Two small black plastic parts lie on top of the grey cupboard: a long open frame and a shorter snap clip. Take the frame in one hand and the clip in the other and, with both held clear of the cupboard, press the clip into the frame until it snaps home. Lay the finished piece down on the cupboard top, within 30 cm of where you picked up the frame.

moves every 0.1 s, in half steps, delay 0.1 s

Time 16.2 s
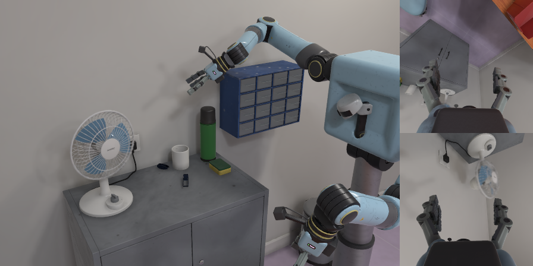C524 R488609605418558498500498400104e573565675 L554668428470593520454504411104e632645458

hold
R500494500 L500494500
R502484499e500484500 L500484500e500484500
R503468501e500470500 L502468499e501468502
R503454501e502454499 L503454501e500456500
R501444502e505440497 L503444501e499452498
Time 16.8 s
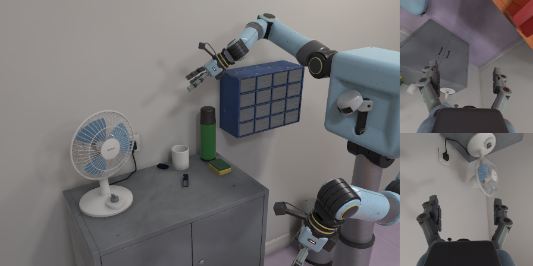C524 R488602605418558498500498400104e573559675 L554662428470593520454504411104e632639458

R500448500e504446498 L500448500e499454498
R500456500e502454499 L500456500e500456500
R500458500e500456500 L500460500e500458500
R500458500e500456500 L500458500e500458500
R502458499e500458500 L502458499e500458500
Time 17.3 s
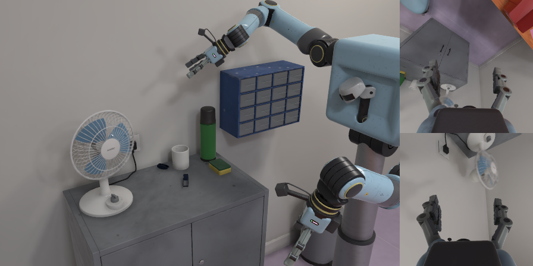C524 R488591605418558498500498400104e573548675 L554651428470593520454504411104e632630458

R502458499e500458500 L503458501e500458500
R502458499e500458500 L500458500e500458500
R501464502e498464501 L500464500e501460502
R501478502e495478503 L500476500e504468503
hold
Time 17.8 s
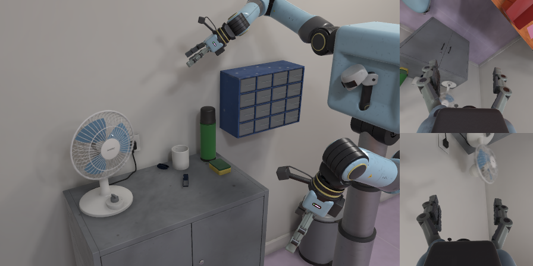C524 R488581605418558498500498400104e573536675 L554640428470593520454504411104e632617458

hold
hold
hold
hold
R501496502
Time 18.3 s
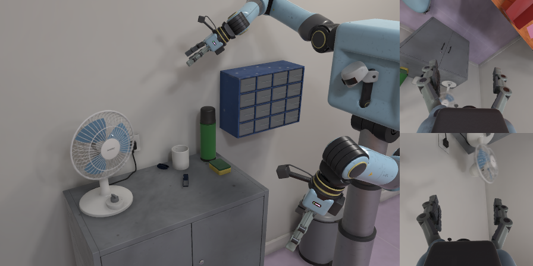C524 R488581605418558498500498400104e573536675 L554640428470593520454504411104e632617458

R495492507494504501500
R486486517484512500500
R477482528472522499500
R468478538461528496500
R466482539453530493500
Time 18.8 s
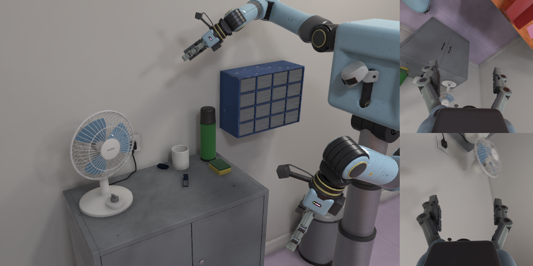C524 R485578609419558499490483402104e573543677 L554640428470593520454504411104e632617458

R467490531449530489500
R469498519447528485500e478596489
R472502504448524483500
R479506486452516483500 L502500499
R483508477460510485500
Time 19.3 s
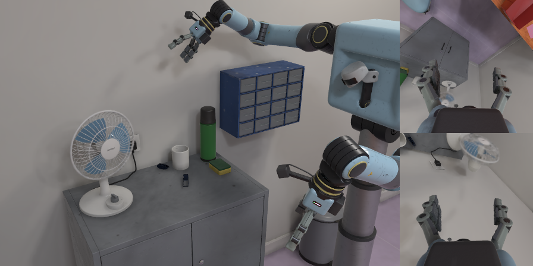C524 R477577614426566488463445425104e568569677 L554640428470593520454504411104e632617458

R490506478470506487500
R495502482482504492500
R500500491
R501500497498500501500
hold
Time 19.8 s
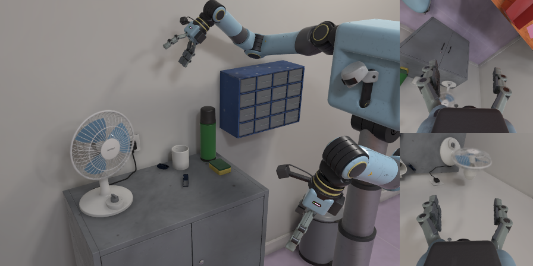C524 R474578610431569478456435438104e562581670 L554640428470593520454504411104e632617458

R503498501500500500500
R502498499499500498460
R497496504494504492460
R492492511485510485460
R490492510475516475460
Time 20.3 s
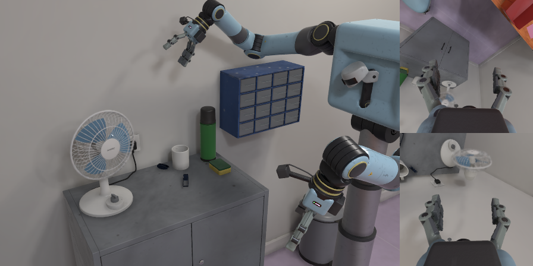C524 R474577611434571477450435443085e561583668 L554640428470593520454504411104e632617458

R488496502466516466460
R481516485463518456500
R472538470465518451500
R467570459474518455500
R463598461487518464500
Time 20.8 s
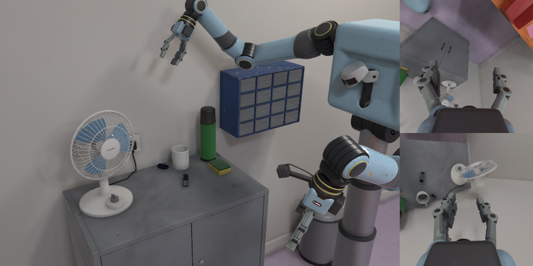C524 R469582608456581462423444469045e550589652 L554640428470593520454504411104e632617458

R470616470496518472500
R481622478501516477500
R492624486504514482500
R498624492505514484500
R505626497506512486500
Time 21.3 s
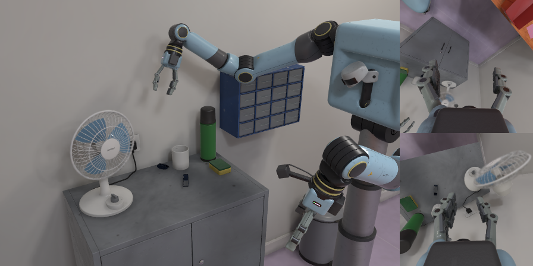C524 R463613601471589465409463482045e547599637 L554640428470593520454504411104e632617458

R513626502505510488500
R521624509506510490500
R525620516506510490500
R531618520507510492500
R535618522507508492500
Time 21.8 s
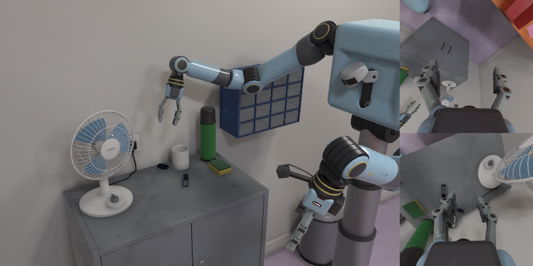C524 R468648603478594473404475490045e556613637 L554640428470593520454504411104e632617458

R538616525507508492500
R541614526505508493500
R544612526505508493500
R545610528506508494500
R539598527506506494500
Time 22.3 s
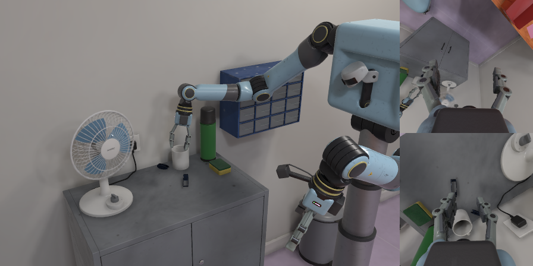C524 R477675609483596478402481495046e564621640 L554640428470593520454504411104e632617458

R532582521504504495500
R520562512504504498500
R512548505
R507528501502500499500
R503510501
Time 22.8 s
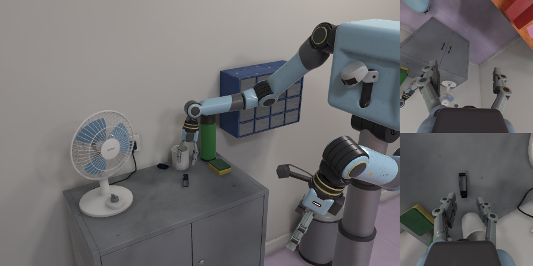C524 R483694613485597482401484498045e570626639 L554640428470593520454504411104e632617458

hold
hold
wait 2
R504514503
R504530503500502500500
R501542502
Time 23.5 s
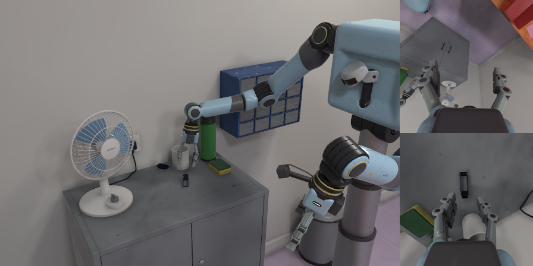C524 R484696613485597482401485498045e569626638 L554640428470593520454504411104e632617458

R499544498
R498544496
R495542496
R495536496
R495526496
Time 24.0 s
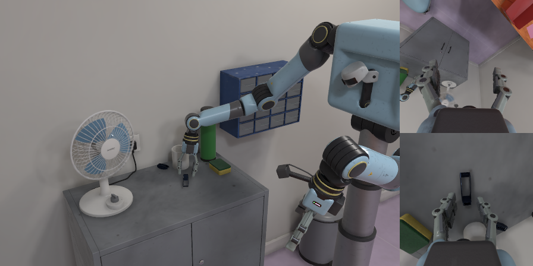C524 R483708613485597482401485498046e567628631 L554640428470593520454504411104e632617458

R498518496
R499514498
hold
hold
hold
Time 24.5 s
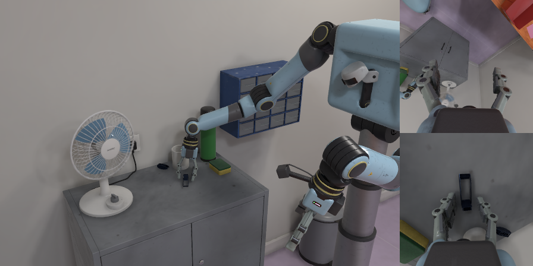C524 R482712612485597482401485498045e565627627 L554640428470593520454504411104e632617458

R500500500500500500460
R500500500500500500460
R502500499500500500460
R502500499500500500463
hold
hold
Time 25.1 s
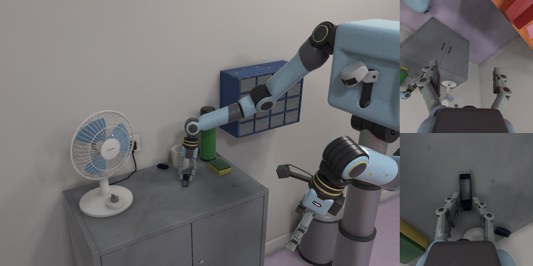C524 R482712612485597482401485498026e565627627 L554640428470593520454504411104e632617458

hold
hold
R501474497498502501500 L495496507503510505460
R501448490497504499500 L486492517503520510460
R506426469493506495500 L482486526506530515460
R510418447486512491500 L476484531507536521460
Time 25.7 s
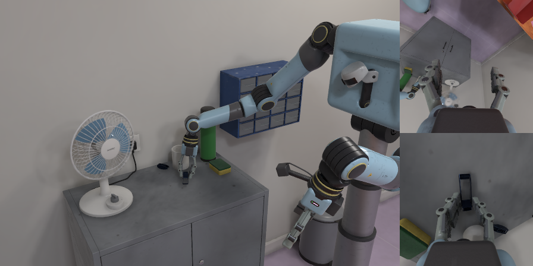C524 R483707611485597482401484500025e567628630 L553640429469592523448504415092e632617458

R513418423482518487500 L472480533507540526469
R514420404478522485500 L470476537509544529500
R511426394476526481500 L471474538510544531500
R508432389473528478500 L473474539509542534500
R507434387471528475500 L473472539507540535500
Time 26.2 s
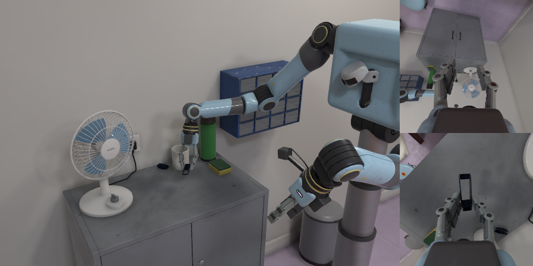C524 R485687591491595469402496518025e568628630 L546634439461582542421494439047e629614457

R507430387472528474500 L473470539506540537500
R509426391476528472500 L474468537507538539500
R513426393477526469500 L477470537508534541500
R518422397478526468500 L477468537509532543500
R522420402479526466500 L477468537510530544500
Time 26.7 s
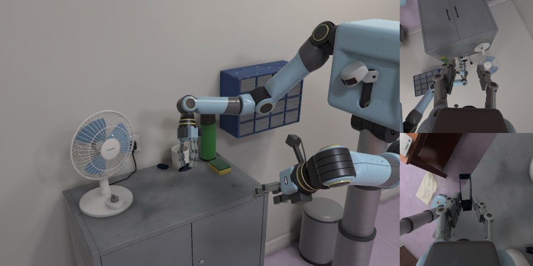C524 R488670562502586450412525540025e562626617 L539627449454564562411467468047e627612457

R526416404483526464500 L476468536509526545500
R528416408485526463500 L476472536509524547500
R529412410486522465500 L478474535510520549500
R528410412486518466500 L479474532513518550500
R527406415487514471500 L480474531513514550500
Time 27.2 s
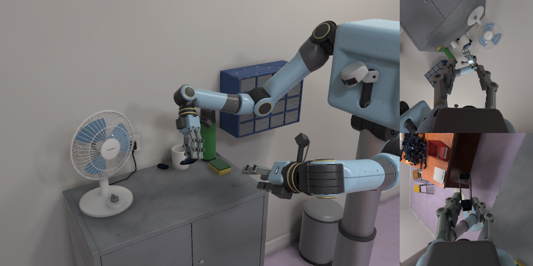C524 R494648538513575436436556552025e558623604 L532619458449538577426435484047e626611459

R527404420488512473500 L480472531512512552500
R529402423488510473500 L484476529512508552500
R530402425488508474500 L486476525514504551500
R534402427489504476500 L488478520514500551500
R537402430489504476500 L490478519514496551500
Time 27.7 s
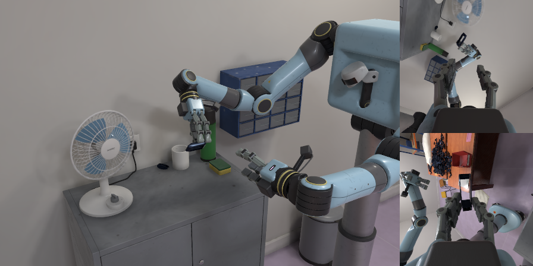C524 R501624516524563426458575551025e555616590 L527613465447504585461410480047e624612461

R544404429492502477500 L487476518514490551500
R549410431493500479500 L484476520515488549500
R549430435495500482500 L478476526513486541500
R544452442497500486500 L473478530510488531500
R536476453497500490500 L476482531505492518500
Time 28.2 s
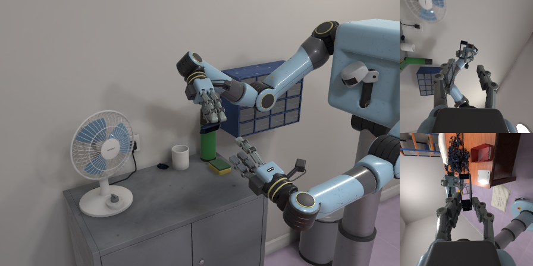C524 R512601498533553422475584547025e554609576 L523607470446470579504406467047e621613466

R528490467 L480484527502496508500
R517500482499500498500 L491490516
hold
hold
L500500500
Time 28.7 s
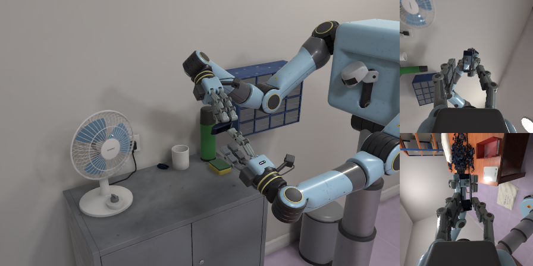C524 R518598490536551422479586546025e557608570 L519604476446464576513407465047e619613470

hold
hold
hold
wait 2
L503498501
R503498501
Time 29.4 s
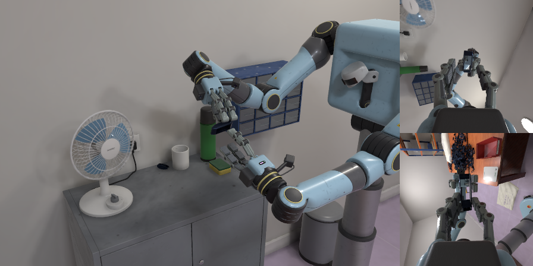C524 R518598490536551422479586546025e557608570 L519604476446464576513407465047e619612470

hold
hold
L501498502
L497496506
L491490512
L483484518498498501500
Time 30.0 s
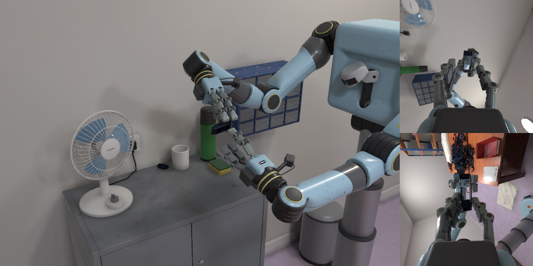C524 R518598490536551422479586546025e557608570 L519604476446464576513407465047e619613470

L480482522
L480484522
L484488520
L489490517
L493492513
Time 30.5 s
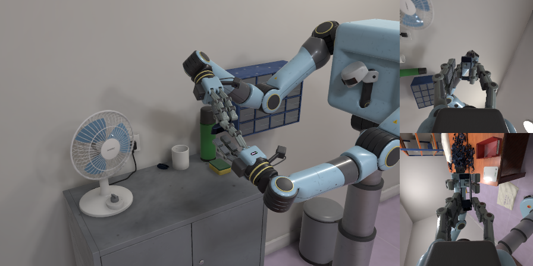C524 R518598490536551422479586546025e557608570 L514600481446464576514407466047e616610473

L495494507
hold
hold
hold
L503500501500500500460
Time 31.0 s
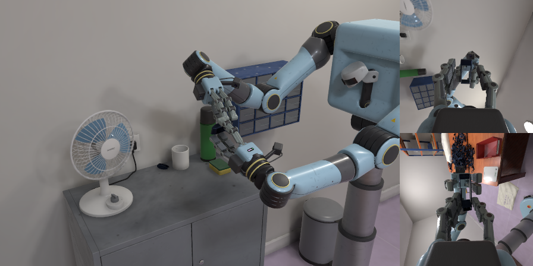C524 R518598490536551422479586546025e557608570 L512599483445464576514407466047e615610474

L503500501500500500460
L501498502500500500460
L501498502500500500462
hold
hold
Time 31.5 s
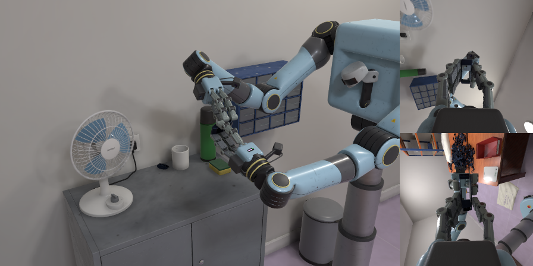C524 R518598490536551422479586546025e557608570 L512599483445464576514407466025e615610474

hold
hold
R500500500500500500514
hold
hold
hold
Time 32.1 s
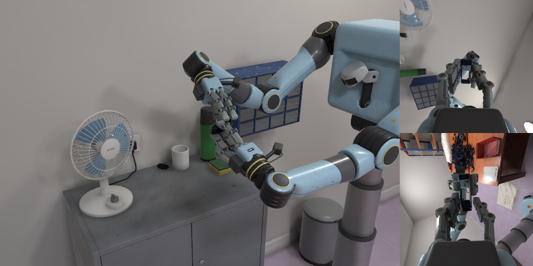C524 R518598490536551422479586546037e557608570 L512599483445464576514407466025e615610474

hold
R501498502
R501496506
R497492511
R495490516
R491484521
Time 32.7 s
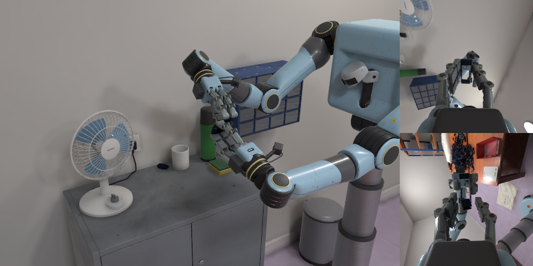C524 R517597492536551422479586546040e556608571 L512599483445464576514407466025e615610474

R485482531
R474482544503502501500
R457490559505508502500
R435500574511514503500
R422514583514520504500
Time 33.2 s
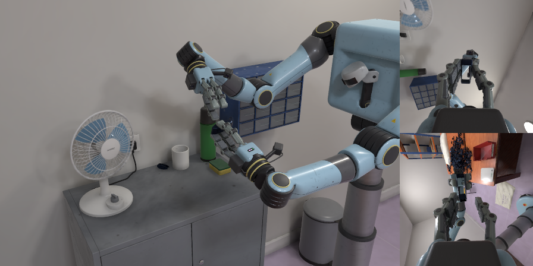C524 R510594502532553422480585549040e552606577 L512599483445464576514407466025e615610474

R414526585516524505500
R412536586519526506500
R415538587522528507500
R419540589522528507500
R420540593522526507500
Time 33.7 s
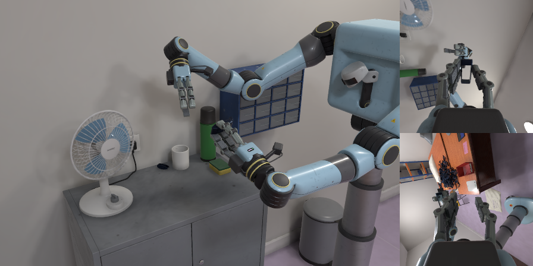C524 R487601525513567427489575566040e545602591 L512599483445464576514407466025e615610474

R425538597522526507500
R430534601523526506500
R437532607523524506500
R442528611524522503500 L502498499
R448528614524522503500
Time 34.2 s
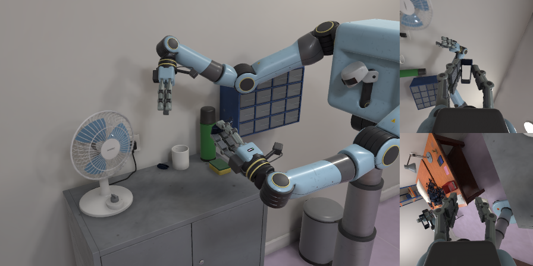C524 R469611551495580440502560580040e542599603 L512599483445464576514407466025e615610474

R453524616526522502500
R461522621527520499500
R466518623526518497500
R470518625526518497500
R474518625529518498500
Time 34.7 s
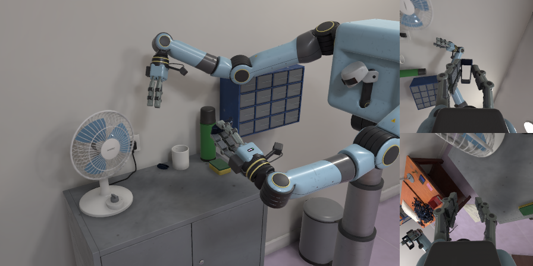C524 R458617582488591460518542589040e539593614 L512599483445464576514407466025e615610474

R480514627529520498500
R487512627526518497500
R492512629526518497500
R497510629528518496500
R500508618525516496500
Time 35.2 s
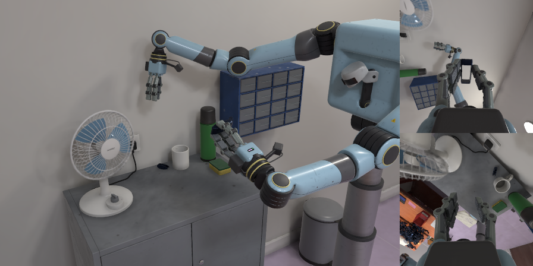C524 R454620616486598484534520592040e538587623 L512599483445464576514407466025e615610474

R504506600520512496500
R506504579516510496500
R506502558514508497500
R506500537
hold
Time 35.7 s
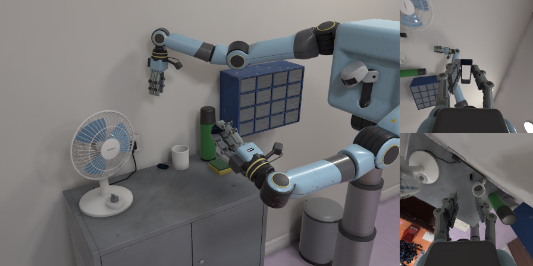C524 R455622638489599500543505590040e538582629 L512599483445464576514407466025e615610474

R502500504502500499500
hold
hold
hold
hold
hold
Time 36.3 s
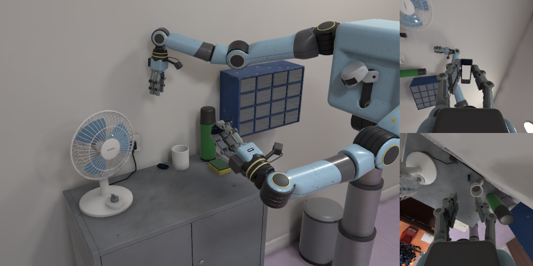C524 R455622639489599501543504590040e538582629 L512599483445464576514407466025e615610474

R502502499 L500504500
R502510499e500514500 L500510500e497508499
R500518500e500522500 L503518501e500520500
R500526500e500530500 L503528501500500500500e500532500
R500532500e500536500 L502532499e500536500
R502542499e500544500 L500540500e499540498
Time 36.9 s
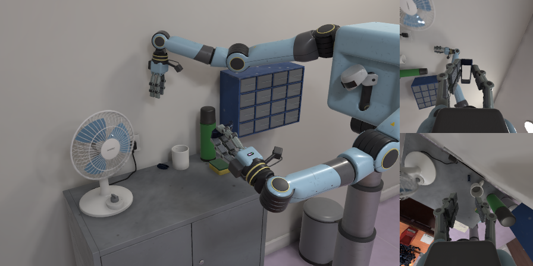C524 R455625639489599501543504590040e539586629 L512603483446464576514407466025e615613474

R502548499e501548502 L500546500e499540498
R501550502e501548502 L501552502e497540499
R501548502e501546502 L503550501e499542498
R501542502e500544500 L502544499e500542500
R502542499e500546500 L502542499e499542498
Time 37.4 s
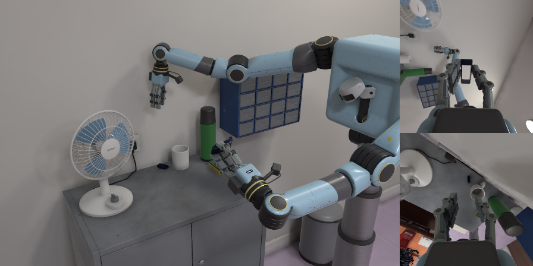C524 R455638639489599501543504590040e539598629 L512615483446464576514407466025e615624474

R502540499e500544500 L502540499e500544500
R500542500e500544500 L500540500e500544500
R500542500e500544500 L500542500e500544500
R503542501e500546500 L501542502e500546500
R503542501e501546502 L503542501e500546500
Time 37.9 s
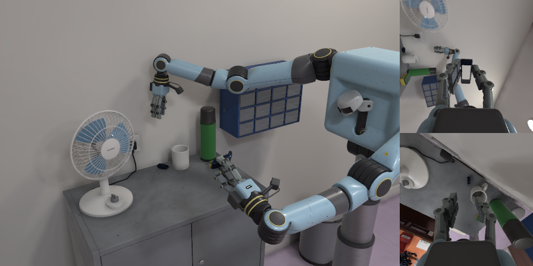C524 R455649639489599501543504590040e539609629 L512626483446464576514407466025e615635474

R501540502e500544500 L503542501e500544500
R500540500e500542500 L502540499e500544500
R500538500e500544500 L500540500e500544500
R502542499e500546500 L500544500e500544500
R501542502e500546500 L502542499e500544500
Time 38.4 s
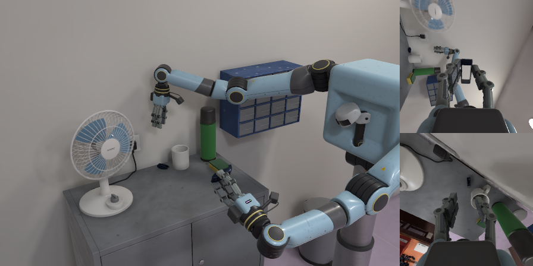C524 R455660638489599501543504590040e539620629 L512638483446464576514407466025e615647474

R501540502e500544500 L502540499e500546500
R500538500e498544501 L503540501e500548500
R502542499e500548500 L501542502e500546500
R502542499e500546500 L500540500e500546500
R503544501e498548501 L500542500e500546500
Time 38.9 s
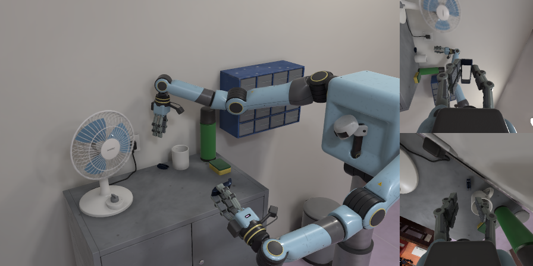C524 R455671638489599501543504590040e538632630 L512649483446464576514407466025e615659474

R500540500e498546501 L502540499e500550500
R500544500e498548501 L503544501e500550500
R500540500e498546501 L503542501e501550502
R503540501e499548503 L501540502e501548502
R503540501e499548503 L500540500e500548500
